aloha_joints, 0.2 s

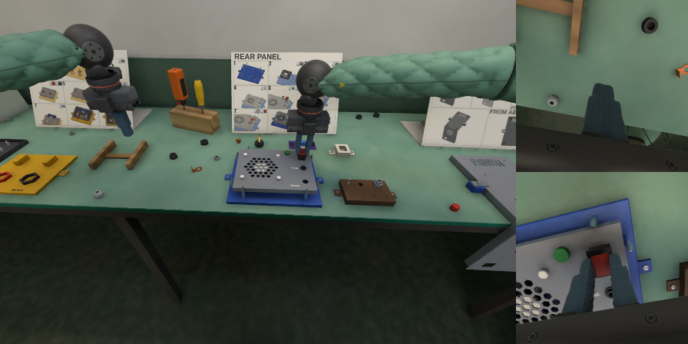R joints 106 40 -105 113 -81 81 -109, 697 -102 78, -1 0 -100, 0 -100 0, 18. L joints 111 70 -102 117 100 -93 47, 659 402 149, 0 0 -100, 0 -100 0, 0. Torso joints 482. Base. Head 3 41. Camera 145 7 469, 75 4 -66, 5 -100 0
[1.944, 1.214, -1.787, 2.035, 1.740, -1.628, 0.816, 0.00, 1.850, 0.693, -1.831, 1.977, -1.406, 1.413, -1.898, 0.16, 0.482, 0.000, 0.000, 0.000, 0.052, 0.716]

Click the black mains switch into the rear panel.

[1.944, 1.214, -1.786, 2.035, 1.740, -1.628, 0.816, 0.00, 1.853, 0.690, -1.850, 1.978, -1.411, 1.395, -1.897, 0.00, 0.482, 0.000, 0.000, 0.000, 0.054, 0.716]
